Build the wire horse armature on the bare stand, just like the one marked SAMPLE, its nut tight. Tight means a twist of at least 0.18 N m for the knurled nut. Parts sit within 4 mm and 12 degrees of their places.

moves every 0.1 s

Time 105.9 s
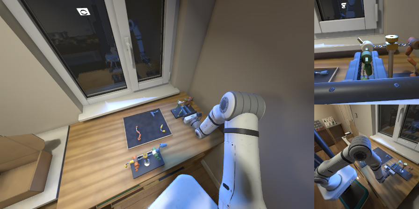C548 R548651387462498592592499538018e565564307 E552547

R499499504
R499500504
R498500504
R498500504
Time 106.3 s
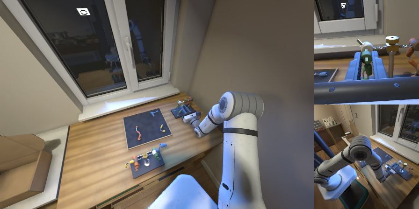C548 R547651388462498592592499538018e564565307 E552547

R498500504
R498500504
R498500504
hold
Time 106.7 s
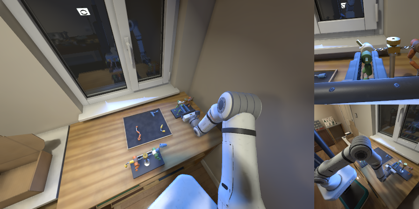C548 R546651390462498592593499538018e563565308 E552547

R499499502
R499499502
R498500503
R498499504500501500500
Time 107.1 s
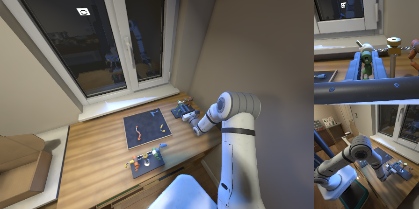C548 R546651391462498592593499538018e563565308 E552547

R498499504
R498499504500500500500
R498499504
R498499504
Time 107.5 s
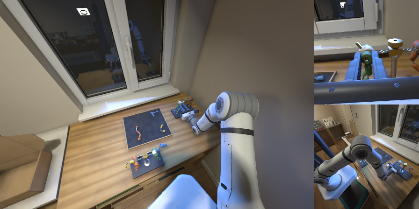C548 R545651393462498593593499538018e562565308 E552547

hold
R500500500
hold
hold
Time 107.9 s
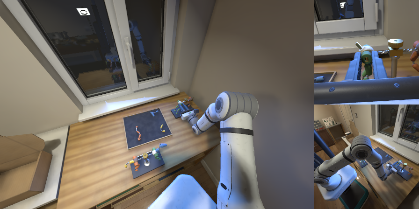C548 R545651393462498593593499538018e562566308 E552547

hold
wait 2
R500499500500500500511
hold
hold
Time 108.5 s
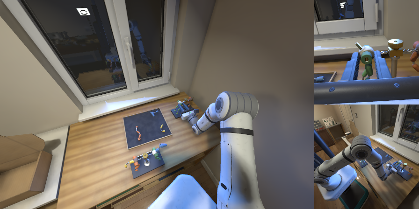C548 R545651393462498593593499538029e562566308 E552547

hold
hold
R501500498
R502500494
R502500483500498498500
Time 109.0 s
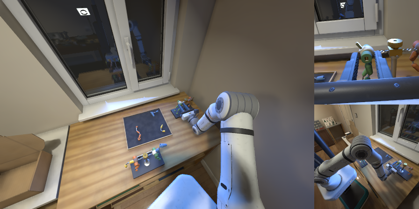C548 R545651392462498593593499538029e562565308 E552547

R500500472500495496500
R484499461500485489500
R465496453501474481500
R454493451503466477500
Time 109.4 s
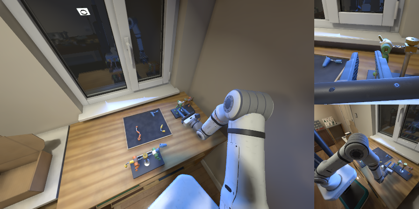C548 R538651376444505583581484556029e566559303 E552547

R450491454504462476500
R451491460505461475500
R453491466506460475500
R454492472506460473500
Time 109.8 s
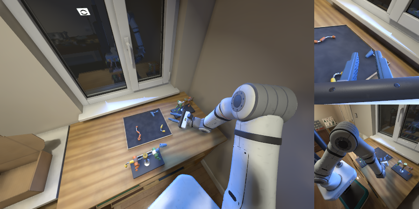C548 R517647359414528543529457586029e561547295 E552547

R456494477506461472500
R456495480507463471500
R456497482508464470500
R456499483510465469500
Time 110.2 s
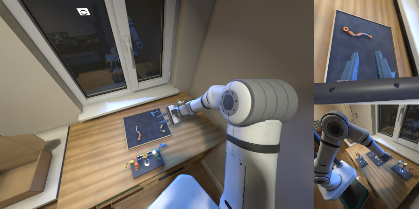C548 R498645349422563499460452578029e545540288 E552547

R457502483512467470500
R458506481513467471500
R460509481515467472500
R462516482517466473500
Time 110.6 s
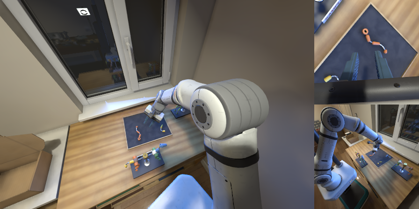C548 R479648341463592485412470536029e526537282 E552547

R464524481517466475500
R470537484514470480500
R478547487511476485500
R488540493507485492500
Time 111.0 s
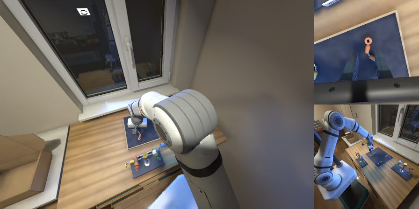C548 R467664334498600497401497489029e508543280 E552547

R496525497503494497500
R501511499
R501504499
hold
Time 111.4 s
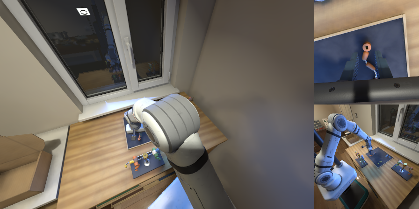C548 R465671333500600500401500484029e504547281 E552547

R500500500
hold
hold
R500503500500500500507
R500508500
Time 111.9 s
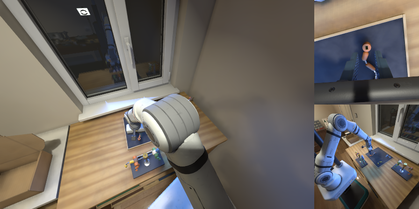C548 R465671334500600500401500484029e504547281 E552547

R500515500
R500518500
R500517500
R500515500
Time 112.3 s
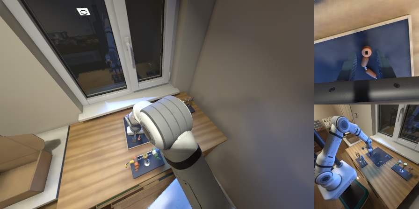C548 R465678334500600500401500484036e502551284 E552547

R500513500
R500512500
R500508500
R500504500
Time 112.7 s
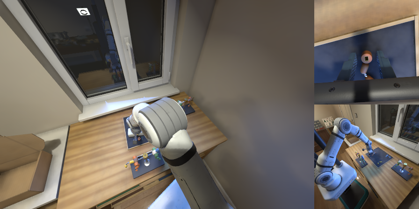C548 R465683334500600500401500484036e501554286 E552547

hold
hold
hold
R500500500499500501464
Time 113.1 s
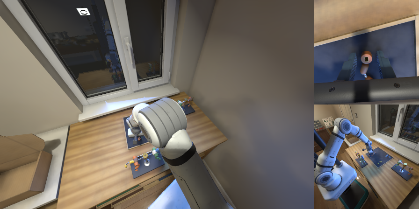C548 R465683334500600500401500484036e500554286 E552547

hold
R500500500500500500500
hold
hold
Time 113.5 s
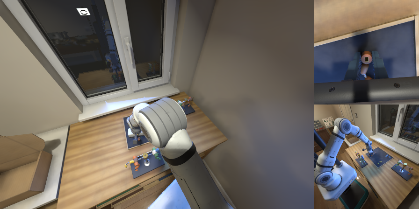C548 R465684334500600499401500484019e501554286 E552547

hold
hold
hold
R501498500
R501496500
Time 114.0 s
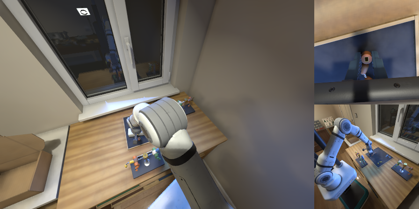C548 R465683334500600499401500484018e501554286 E552547

R502486501500501500500
R505471503499504501500
R516461509496512505500
R533460518491523509500
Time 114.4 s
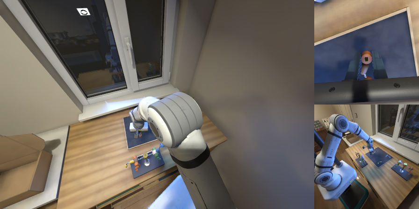C547 R470670337494600496400494497018e507547284 E552547

R546465524487530514500
R550472524485533517500
R551478521485533519500
R550482520486533521500
